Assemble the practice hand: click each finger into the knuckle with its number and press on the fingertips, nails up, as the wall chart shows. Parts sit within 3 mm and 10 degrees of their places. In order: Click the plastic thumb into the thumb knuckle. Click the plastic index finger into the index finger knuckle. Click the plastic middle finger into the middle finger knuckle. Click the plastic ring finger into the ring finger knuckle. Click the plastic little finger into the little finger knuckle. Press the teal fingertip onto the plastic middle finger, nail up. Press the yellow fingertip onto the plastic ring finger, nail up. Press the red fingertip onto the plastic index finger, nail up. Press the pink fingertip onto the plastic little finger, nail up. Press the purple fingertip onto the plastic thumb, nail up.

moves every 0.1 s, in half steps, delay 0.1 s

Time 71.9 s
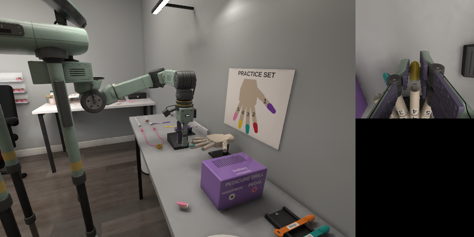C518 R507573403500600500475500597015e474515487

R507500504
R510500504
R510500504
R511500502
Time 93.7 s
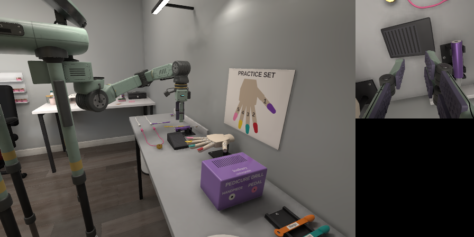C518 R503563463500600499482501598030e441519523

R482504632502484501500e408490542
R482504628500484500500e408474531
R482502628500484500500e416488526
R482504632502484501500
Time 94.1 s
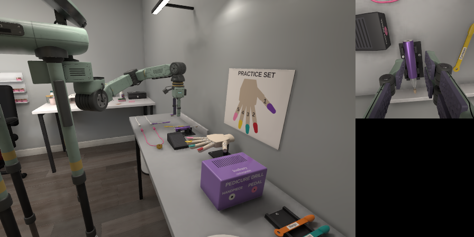C518 R500564491500600499471501596030e422517531

R482504632502484501500
R481504629503482499500
R482502632503482499500
R482502628502484501500
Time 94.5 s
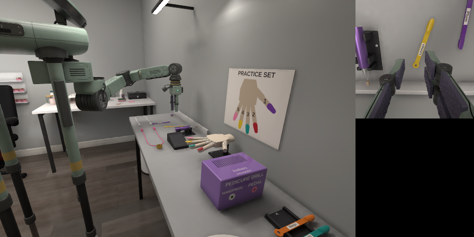C518 R496565519500600500459500591030e410520534

R482504632502484501500
R482504632501484498500
R482504632501484498500
R482504628502484501500
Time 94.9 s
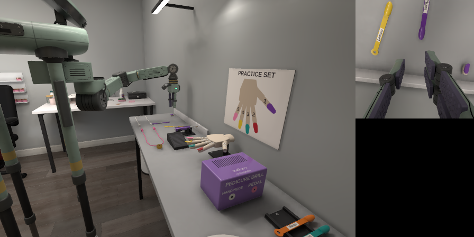C518 R493565544500600499450501586030e404522535

R484508629502484501500
R486524623503486499500
R487544609503488499500
R492560575503492499500
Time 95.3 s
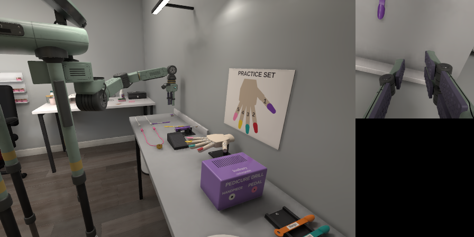C518 R489572572500600499440501580030e407524536

R497570543503494499500
R501558517
R502540504
R503518499
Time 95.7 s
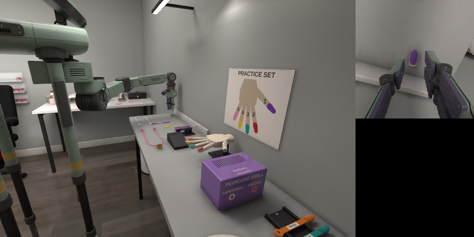C518 R488582576500600500439500579030e408530536

R501506498
hold
hold
R500512500500508500496
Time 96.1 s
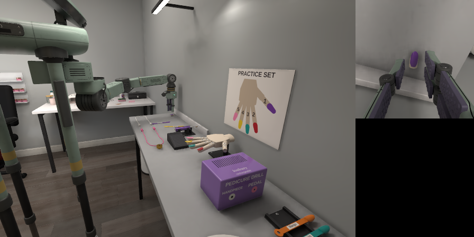C518 R488583576500600500439500579030e407531536

R500526500500516500500
R500538500500518500500
R500542500500516500500
R500536500
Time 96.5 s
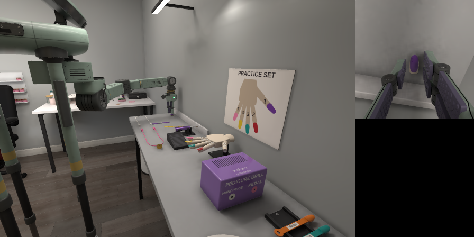C518 R488590576500600500448500586026e407534537

R500526500
hold
R500504500
R500500500500500500474
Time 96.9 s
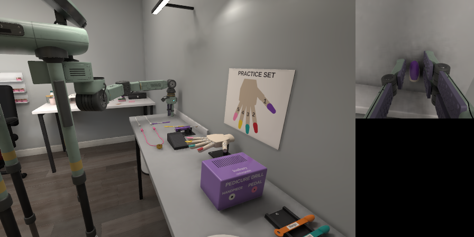C518 R488594576500600500449500586026e407536537

hold
hold
hold
hold
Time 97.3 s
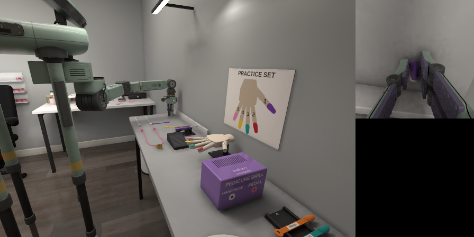C518 R488594576500600500449500586016e407536537

hold
hold
hold
hold
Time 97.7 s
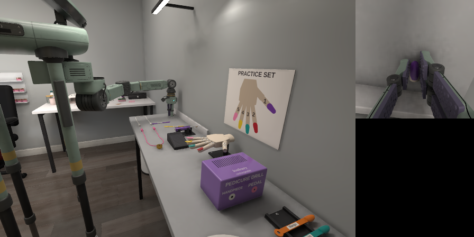C518 R488593576500600500449500586015e407536537

hold
R500482500
R501460498
R501428498
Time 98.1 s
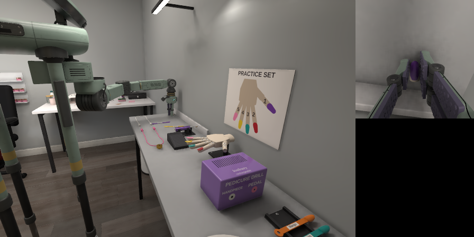C518 R489588575500600500449500586015e407534537

R502410492500498500500
R507406469500494500500
R515412441500490500500
R521438409499488502500
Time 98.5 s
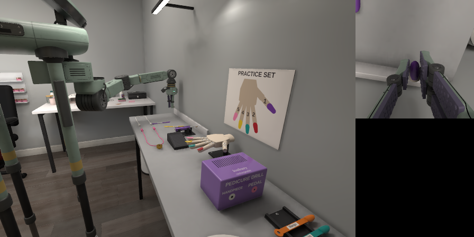C518 R491568567501600501445500583015e407524536

R527464387499488502500
R529488380499486502500
R531496373498486499500
R530500375498486499500
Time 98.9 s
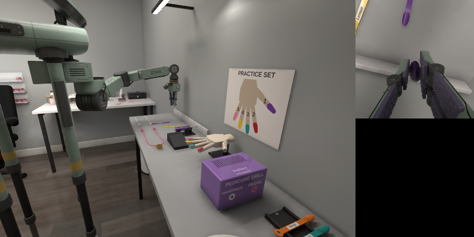C518 R496565544500600501438499578015e407520535

R529500377497484501500
R531500373497484501500
R530498375498484499500
R530498375498486499500
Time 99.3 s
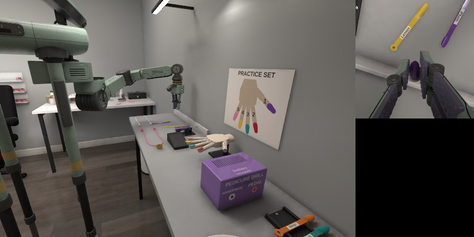C518 R503565514500600501428499569015e414518533

R530498375498486499500
R531500373497484501500
R530500375497484501500
R531498373498484499500
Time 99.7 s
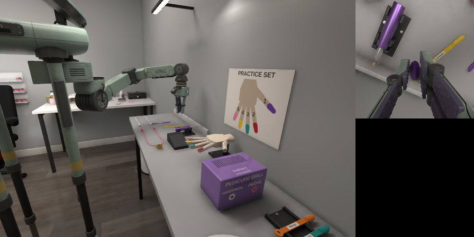C518 R509565487500600500421499561015e427514528

R531498378498486499500
R530498375500486500500
R531498378500484500500
R531498373498484499500
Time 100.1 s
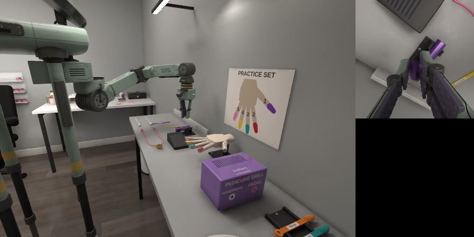C518 R515564460499600501414499551015e444510518

R531498378498486499500
R530498375498484499500
R529498377498484499500
R530498375498484499500
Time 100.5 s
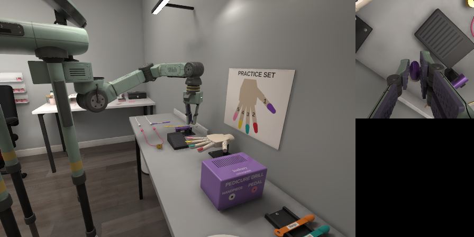C518 R521564433499600500409499541015e460508503

R529498380501486498500
R529498377501486498500
R529498377498486499500
R531498378498486499500
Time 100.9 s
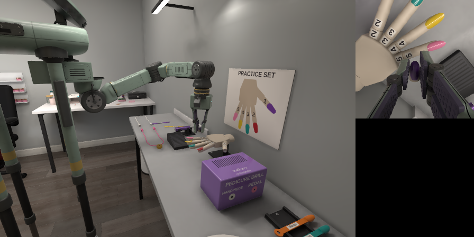C518 R526564410499600500405499532015e473507482

R532502379499486497500
R541510384499488497500
R547518397498490499500
R548528426498494499500
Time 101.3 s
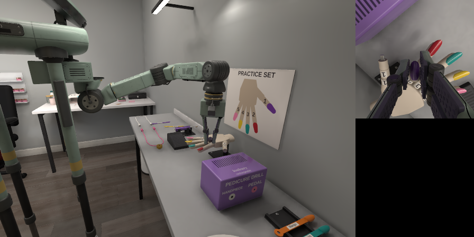C518 R534565385499600500403499523015e481510458

R541532460499498497500
R534528486
R527524498
R522518502
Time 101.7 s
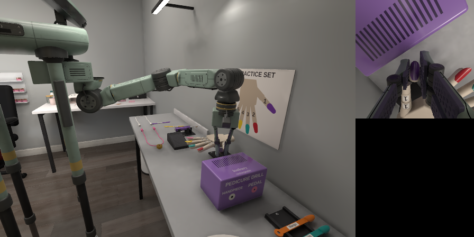C518 R542571380500600500403500522015e484515449

R515512502
R509506501
R506504501
hold
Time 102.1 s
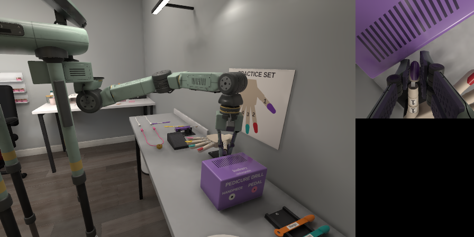C518 R544573380500600500403500523015e484517447

hold
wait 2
R502498501500498500500
R502498504
R502500508
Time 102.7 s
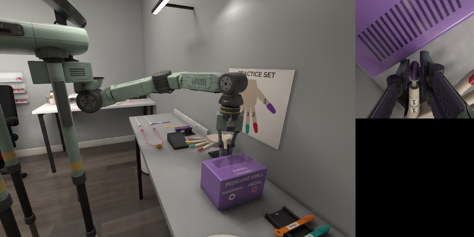C518 R544573380500600500402500522015e484517447

R501500510
R501500510
R501500510
R503500511
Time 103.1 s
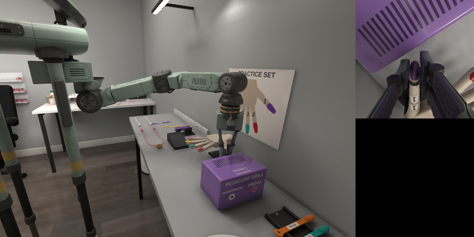C518 R545573381500600500402500522015e484517449

R502500513
R503500514
R502500515
R504500517
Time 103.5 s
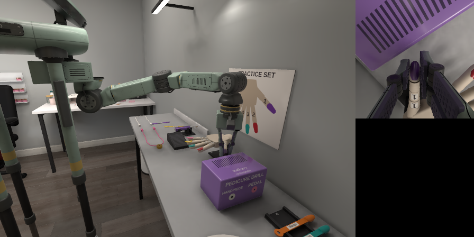C518 R545573383500600499402500522015e484517450

R502500515
hold
hold
R500500507
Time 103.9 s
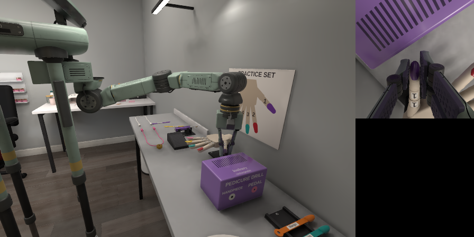C518 R545573383500600499403500522015e484517451

R500500500504500500510
R500500500503500499505
hold
hold
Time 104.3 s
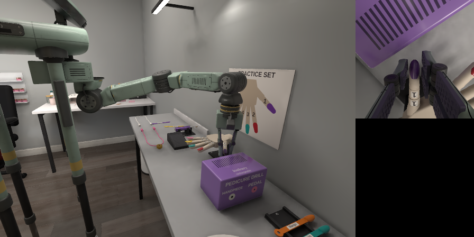C518 R545573383501600500402501522020e484517450

R498498499
R499484497
R497468493
R481454493500510500500
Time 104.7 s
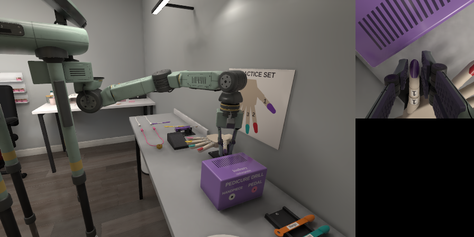C518 R544568382501600500403501523020e484515449

R460448492500522500540
R436454498500542500540
R416468503502556501540
R409478507501562503540
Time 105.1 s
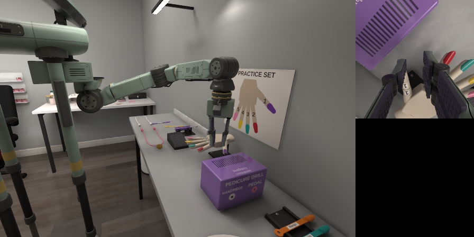C518 R530560382501600500415501553037e481509456

R407482506501564503540
R407482506499566502540
R407480506499564502540
R417482505501556503540
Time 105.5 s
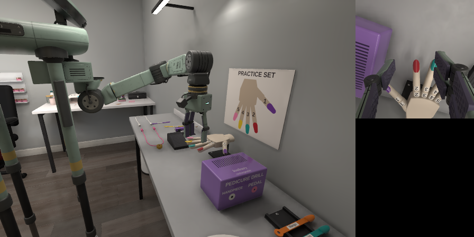C518 R510556384501600500448501585073e478506467

R428486503502544501540
R449492504502528501540
R467494503501514503534e495492509
R483498501
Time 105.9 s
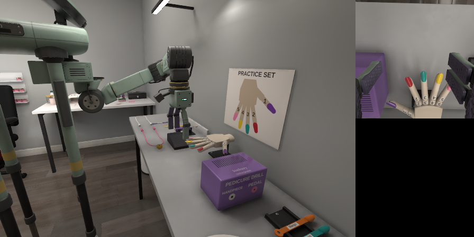C518 R500554384501600500464500593108e477505471

hold
hold
hold
hold
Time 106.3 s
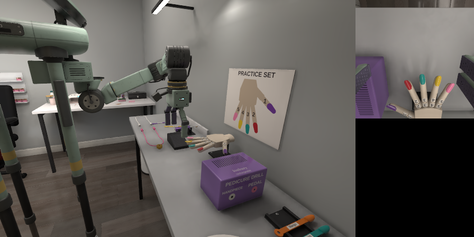C518 R500554384500600500464500593120e476504471

hold
hold
hold
hold
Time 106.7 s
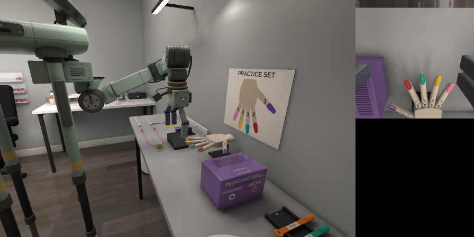C518 R500554384500600500464500593120e477504471

hold
hold
hold
hold
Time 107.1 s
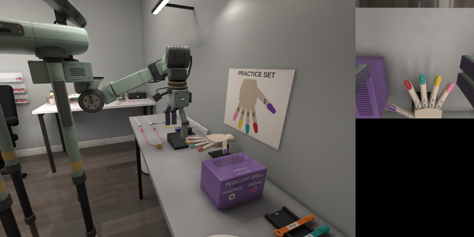C518 R500554384500600500464500593120e477504471

done
